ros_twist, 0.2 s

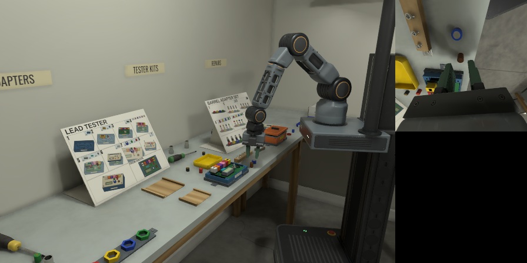R 429 185 65, 2 -2 -100, -98 19 -3, 29. Base. Camera 479 1469 540, 15 -95 -28, -99 -16 -1

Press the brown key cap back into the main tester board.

twist: {linear: {x: 0.013, y: -0.010, z: -0.032}, angular: {x: 0.04, y: 0.04, z: -0.04}}
gripper: {position: 0.029}
cmd_vel: {linear: {x: 0.000, y: 0.000}, angular: {z: 0.00}}
